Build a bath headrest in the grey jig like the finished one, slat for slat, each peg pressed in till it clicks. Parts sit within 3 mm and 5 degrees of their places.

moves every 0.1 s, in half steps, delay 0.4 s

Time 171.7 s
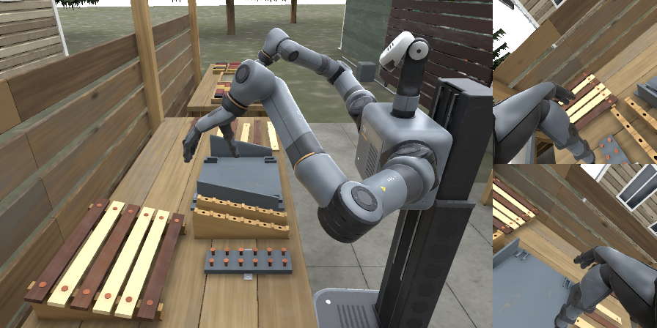C528 R499589560500600500400500506096t517487622i529606624m506607625r482607621e595580602 L476593440499600500600501495096t517513622i529394623m506393625r482393621e545592373

hold
R499504494500496500500t500506502i499494501m500494500r501494500 L505502493500504500500
R500510484500492500500t500511502i499489501m500488500r501488500 L512506482500508500500
R498520468502484502500t500512501i499489501m500488500r501488500 L521510461500518500500
R498532452502474502500t500512500i499488500m500488500r501489500 L533514441500528500500
R496538442502468502500t500510500i499488500m500488500r501488500 L541518428500534500500
R496540436502464504500t500511500i499489500m500488500r501488500 L545520424500534498500
R496542436502464504500t500513500i499489500m500488500r501488500 L547522423502536498500
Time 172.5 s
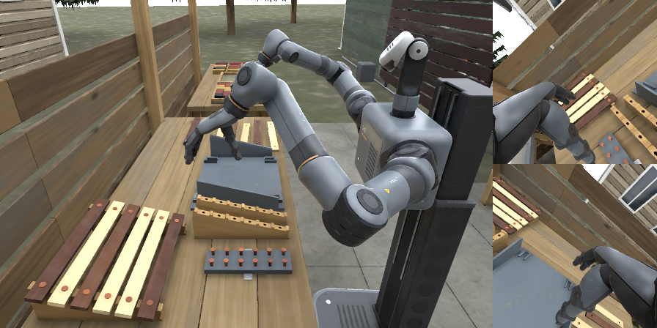C528 R499592557499600500400499499082t517497624i528595625m506596625r483596621e594581602 L478594436499600500599501487096t517513622i529394623m506393625r482393621e550593369

R496544438502466502500t500511500i499488500m500488500r501488500 L545522426502536498500
R496542440502466502500t500510500i500495500m500493500r500495500 L543520430500536500500e583498473
R494542440502466504500t500503500i499495500m500495500r500495500 L543520430500536500500e562532480
R494542440502466504500t500502500m500497500r500497500 L543520426500534498500e537556487
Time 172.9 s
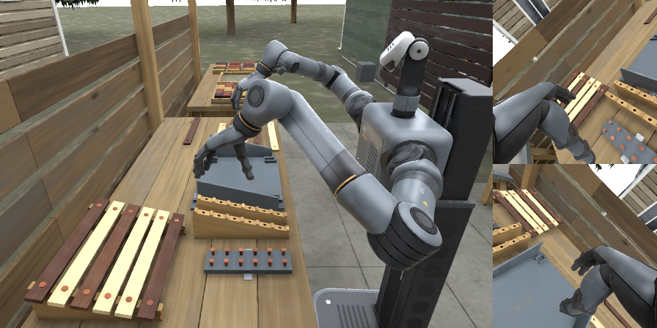C528 R498601543497600502404498474054t517511624i527581625m506582625r484582621e589587602 L488599419500600500592501462096t517513622i529394623m506393625r482393621e570593356

R494542438502464502500t500499500i500499500m500499500 L544522422500534498500
R494542438502464502500t500506499i500496499m500498499 L544524422500536498500
R494542438501466504500t500502500i500499500m500499500 L544522422498536498500
R496542438501466504500t500505500i500497500m500499500 L545522424498536496500
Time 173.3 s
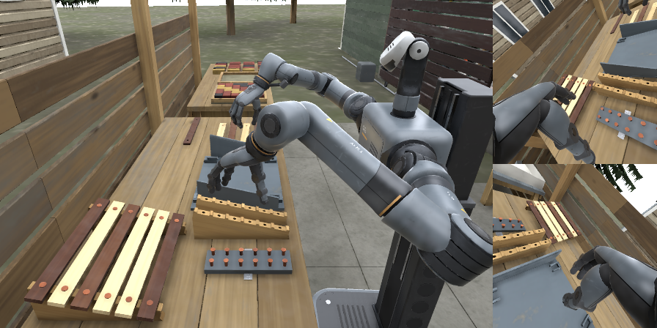C528 R497610530494600504414497450038t517519624i526573625m506573625r485574621e580594601 L497603404499600501579501439096t517513622i529394623m506393625r482393621e585598351

R496542438502464504500t499500500i500501500 L545522426499536496500
R496542438502464502500 L536520437499530496500e512522502
R494542438502466502500t500499500 L525516456500520498500e518498498
R494542438502466504500 L515510476500510498500e518488496
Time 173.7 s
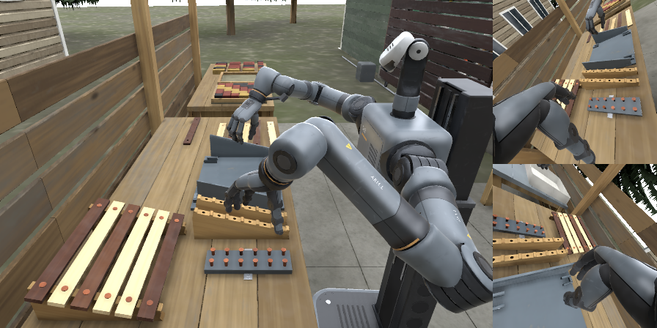C528 R495619516492600503430497428033t517522624i526571625m506572624r485573621e571602597 L507607387499600500559501420096t517513622i529394623m506393625r482393621e589612351

R496542440502464504500 L507504491e508490497
R496542440502464504500
R494542438500466502500
R494542438500466502500
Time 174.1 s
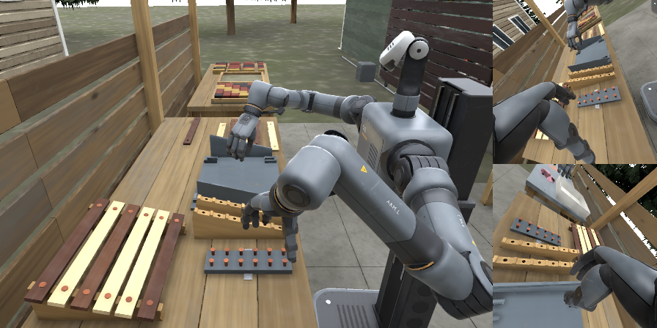C528 R494629502489599503452498412034t517522624i526572624m506572624r485573621e562608590 L513611377499600501546501411096t517513622i529394623m506393625r482393621e593614351

R494542438502464504500
R493546444502468504500
R492554453502474502500
R492552467500482502500
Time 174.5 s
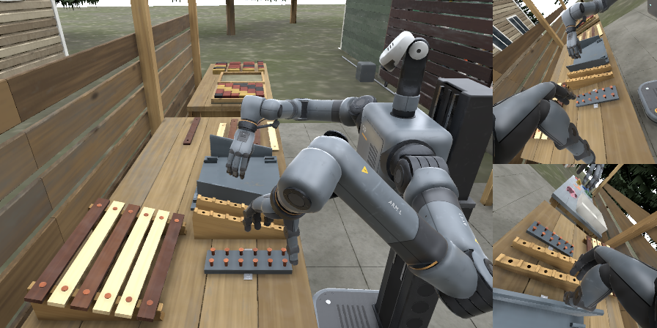C528 R492638489487599501477498403034t517522624i526572624m506572624r485573621e553614582 L513611377500600500545500411096t517513622i529394623m506393625r482393621e593613351

R490542485500492502500 L500498500
R494528497
R498512500
hold
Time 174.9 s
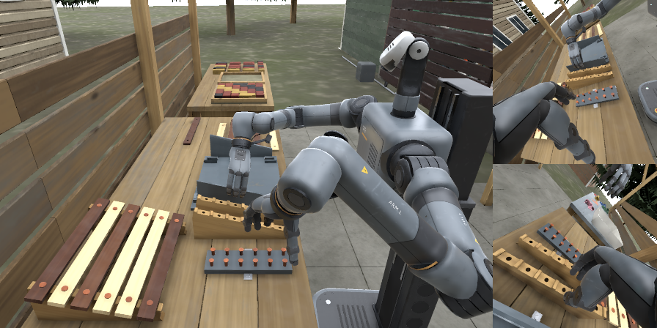C528 R490650478485599501498500400034t517522624i526572624m506572624r485573621e547619573 L513611377500600500546500411096t517513622i529394623m506393625r482393621e593613351

hold
hold
hold
R498508502500498500500
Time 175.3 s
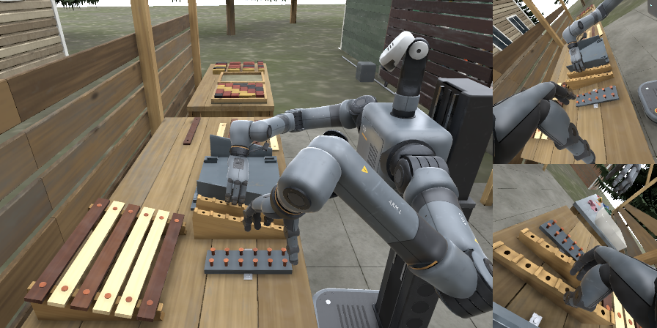C528 R490653478484599501498500400034t517522624i526572624m506572624r485573621e547621572 L513611377500600500546500411096t517513622i529394623m506393625r482393621e593613351

R496518501
R492530501e500504498
R490536501t500503500i500498500m500497500r500497500
R492530501t500504500i500496500m500496500r500495500 L500500500
R496522501t500501500i500500501m500500501
R496510501t500508499i500497500m500499500
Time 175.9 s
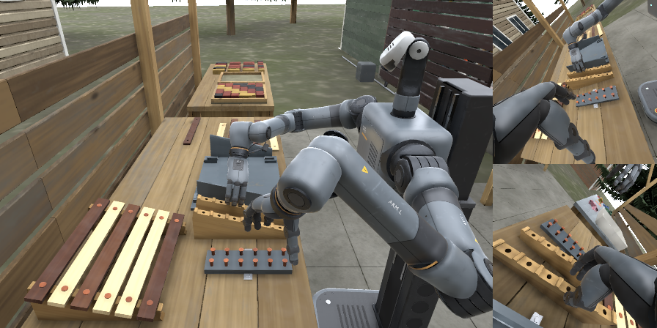C528 R489656478484599500499500400034t517522624i526572624m506572624r485573621e548621572 L513611377500600500546500411096t517513622i529394623m506393625r482393621e593613351

Rt500501500m500498500
R500500500t500505499i500495499m500497499
Rt501509498i500494499m500496499r500495500
Rt502517495i499491497m500495498
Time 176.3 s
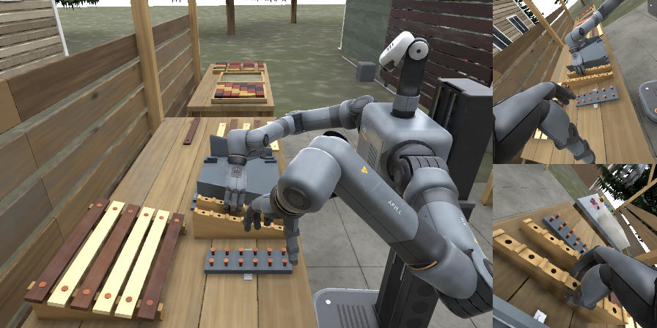C528 R487662478484599500499500400029t517525624i526570625m506570625r486568621e548623571 L513611377500600500546500411096t517513622i529394623m506393625r482393621e593613351

Rt502522492i499488496m500494498
Rr500495498
Rt502521492i499487496m500494498
Rm500493498
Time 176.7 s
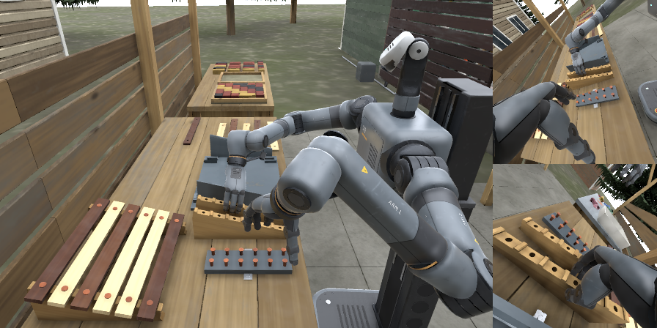C528 R487662478484599500499500400019t517530623i525565624m506566624r486566621e548623571 L513611377500600500546500411096t517513622i529394623m506393625r482393621e593613351

hold
Rm500494498
hold
R500496500
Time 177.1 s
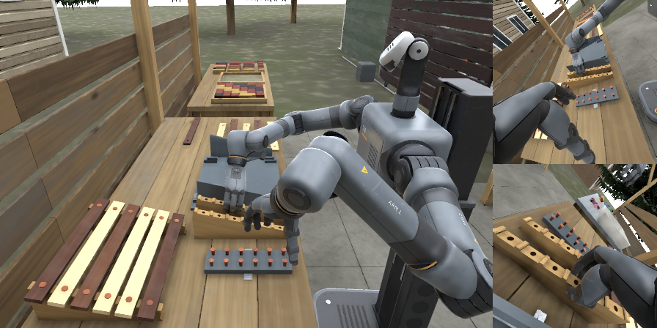C528 R487662478484599500499500400017t517532622i525565624m506565624r486565621e548623571 L513611377500600500546500411096t517513622i529394623m506393625r482393621e593613351

R500482500
R500460500
R500430500
R500404502
R501390504
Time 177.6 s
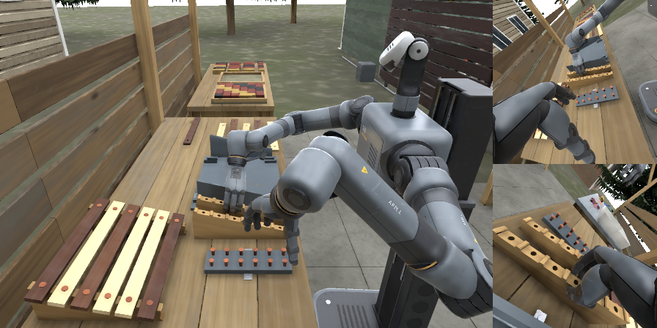C528 R487661478485599501499500400017t517532622i525565624m506565624r486564621e548623571 L513611377500600500546500411096t517513622i529394623m506393625r482393621e593613351

R501388508
R500390518
R500396532
R499414557e512458527
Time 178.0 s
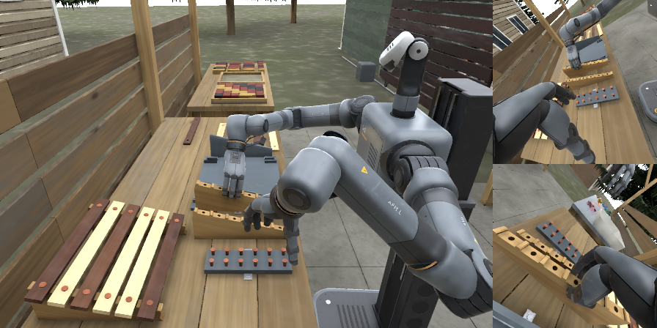C528 R487642478484599500499500400017t517532622i525565624m506565624r486564621e545615571 L513611377500600500546500411096t517513622i529394623m506393625r482393621e593613351

R498436581500500502500
R497464599
R496486607
R496496611500500502500
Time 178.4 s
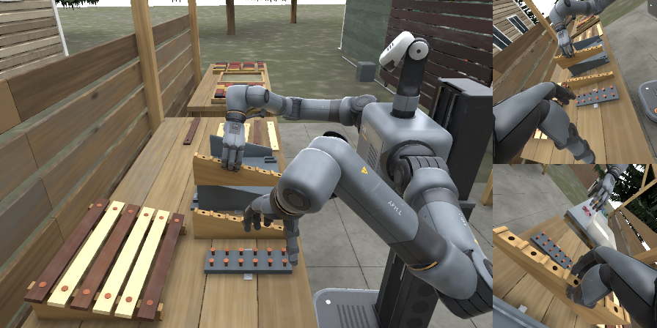C528 R487621486484599500499500400017t517532622i525565624m506565624r486564621e545606574 L513611377500600501546500411096t517513622i529394623m506393625r482393621e593613351

R496500611
R496500609
R496498609e545490536
R498498609500500502500e547488534
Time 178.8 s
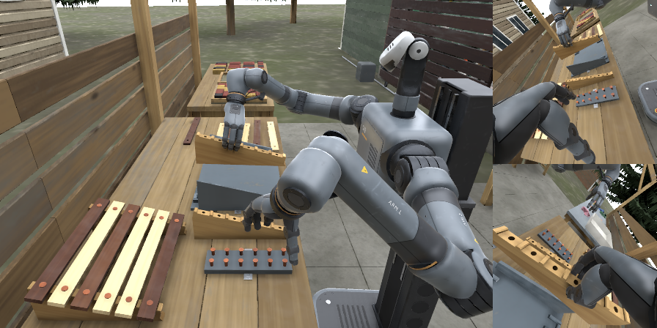C528 R486616508483598500499500400017t517532622i525565624m506565624r486564621e554604584 L513611377500600501546500411096t517513622i529394623m506393625r482393621e593613351

R498498609e542490529
R498498609502500502500e533488522
R496498609
R496498609
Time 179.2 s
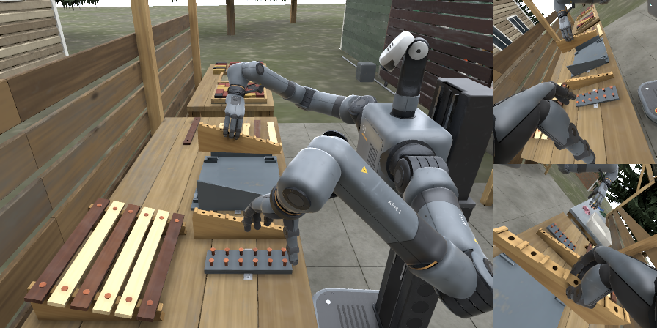C528 R486616533481598500499499400017t517532622i525565624m506565624r486564621e564603593 L513611377500600501546500411096t517513622i529394623m506393625r482393621e593613351

R496498609500500502500
R498498607
R498502607502502502500
R497522599e506494503
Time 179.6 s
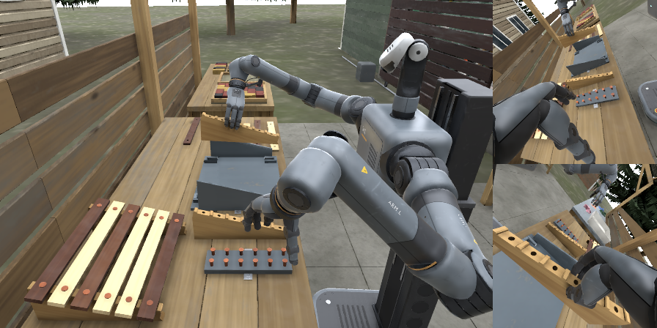C528 R485616557481598500499500400017t517532622i525565624m506565624r486564621e571601597 L513611377500600500546500411096t517513622i529394623m506393625r482393621e593614350

R497544587502500502500
R498574561
R498598533
R500604512500500500500
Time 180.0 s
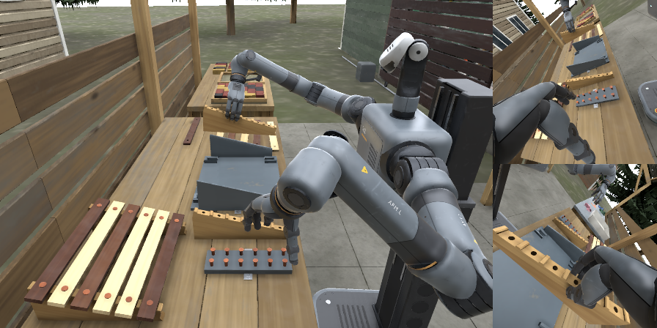C528 R485618580479598500499500400017t517532622i525565624m506565624r486564621e573600598 L513611377500600500546500411096t517513622i529394623m506393625r482393621e593613351

R501598506
R502574502
R502546500e506510501
R502520500
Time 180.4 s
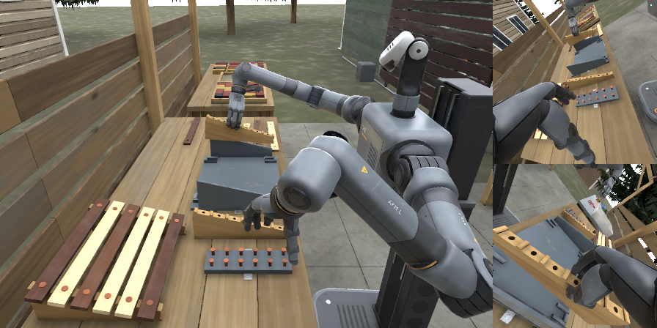C528 R484638589479598500499500400017t517532622i525565624m506565624r486564621e575607599 L513611377500600500546500411096t517513622i529394623m506393625r482393621e593613351

hold
hold
R500496498
hold
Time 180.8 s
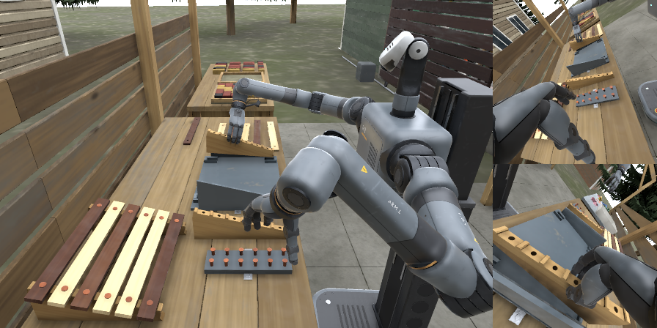C528 R484650590479598500499500400017t517532622i525565624m506565624r486564621e577610599 L513611377500600500546500411096t517513622i529394623m506393625r482393621e593613351

Rt501520493r500497499
hold
hold
hold
R501508504498496500500
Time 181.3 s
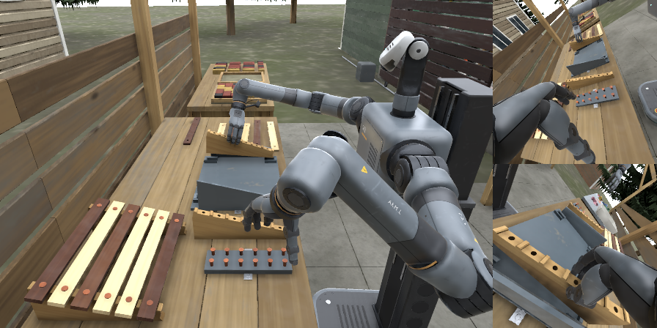C528 R484650589479598500499500400017t517532622i525565624m506565624r486564621e577610599 L513611377500600500546500411096t517513622i529394623m506393625r482393621e593613351

R501520506496492501500
R501524504
R500522502
R502516500
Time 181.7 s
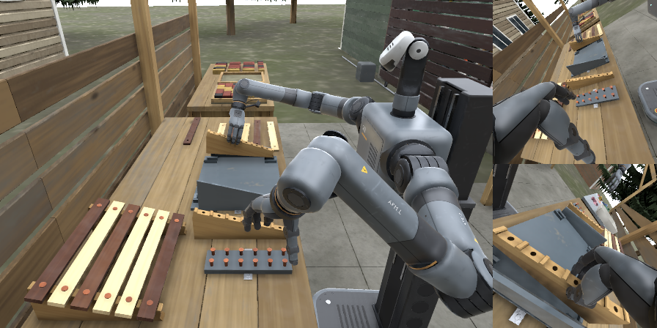C528 R484651590479598499500499400017t517531622i525564624m506565624r486564621e576611598 L513611377500600500546500411096t517513622i529394623m506393625r482393621e593613351

R502510500
R504504499
R508502499
R506502499500500498500
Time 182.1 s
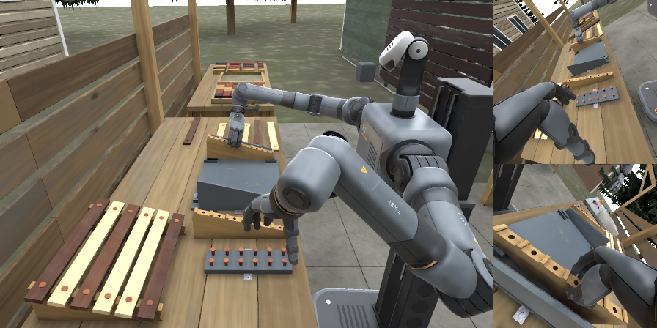C528 R484656590479598498503498400017t517531622i525564624m506565624r486564621e576613598 L513611377500600500546500411096t517513622i529394623m506393625r482393621e593613351

R502506502499500496500
R496506501499500494500
R494508499499500494500
R496506499501500496500
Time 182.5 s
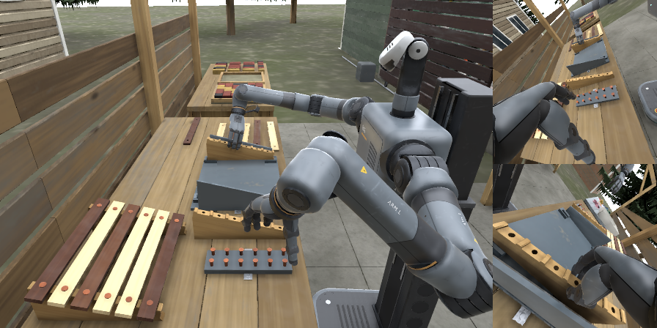C528 R485657590480598498503498400017t516531622i525564624m506565624r486564621e576613598 L513611377500600500546500411096t517513622i529394623m506393625r482393621e593613351

R498508500501500496500
R498510500
hold
hold
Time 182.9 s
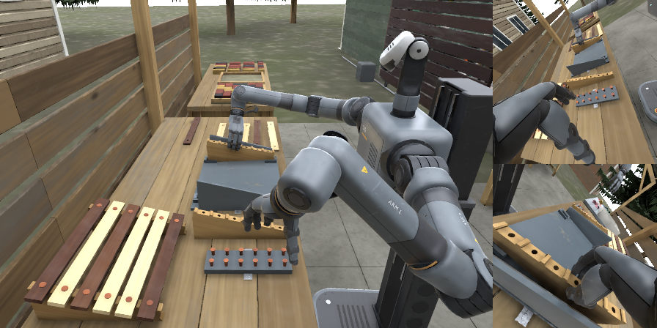C528 R484658590484599497502498400017t516531622i525564624m506565624r486564621e573614596 L513611377500600500546500411096t517513622i529394623m506393625r482393621e593613351

R500500500500500500500
R500494500
R498494498
R494494499
hold
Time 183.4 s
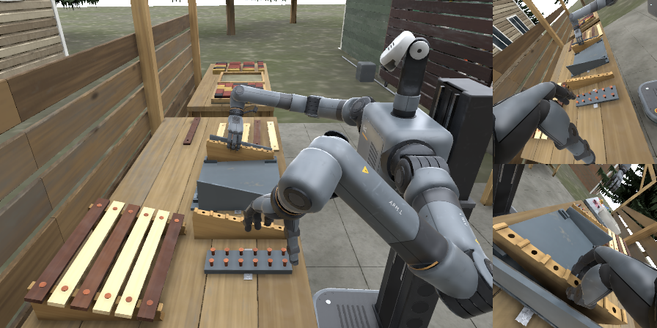C528 R484658590484599498502498400017t516531623i525564624m506565624r486564621e572614596 L513611377500600501546500411096t517513622i529394623m506393625r482393621e593613351

hold
hold
hold
hold
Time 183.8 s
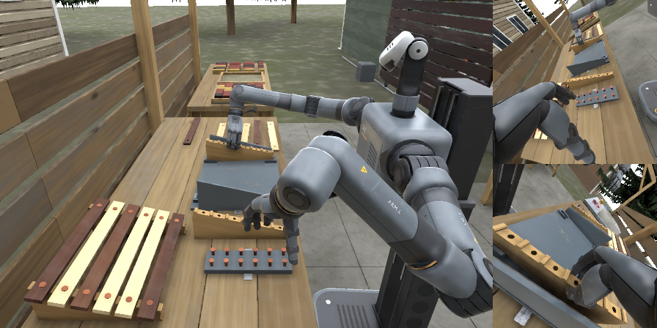C528 R483657590485599497502498400017t516531623i525564624m506565624r486564621e571614595 L513611377500600500546500411096t517513622i529394623m506393625r482393621e593613351

R502498500500502500500
hold
R502498500498502502500t503521493
hold
hold
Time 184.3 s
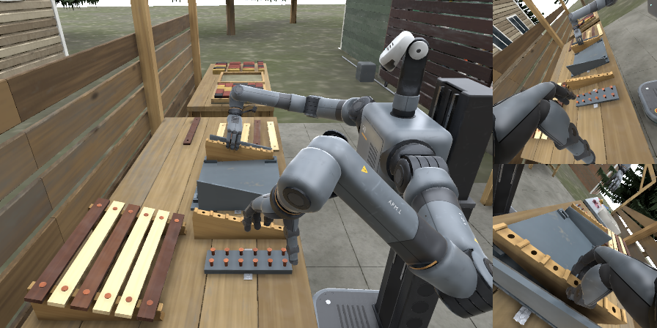C528 R483657590485599498502498400017t516531623i525564624m506565624r486564621e571614595 L513611377500600500546500411096t517513622i529394623m506393625r482393621e593613351

hold
R500500498
R502504498502500502500
hold
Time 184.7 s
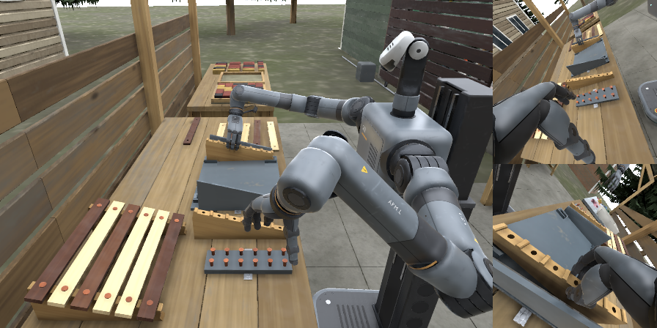C528 R483657590484599497501497400017t517531623i525564624m506565624r486564621e572614596 L513611377500600500546500411096t517513622i529394623m506393625r482393621e593613351

R504504499501500504500
R504502499
R504502499499500504500
R502500500
R502500500
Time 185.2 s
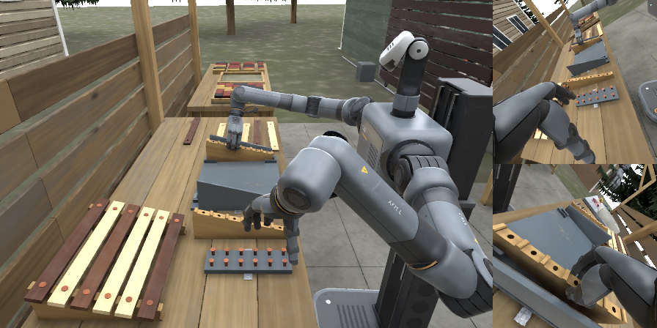C528 R483659590482598498501498400017t517531623i525564624m506565624r486564621e573614596 L513611377500600500546500411096t517513622i529394623m506393625r482393621e593613351

hold
hold
R502500500t501511497i500494499m500497499r500499500
Rt500501500i500499500m500499500r500499500
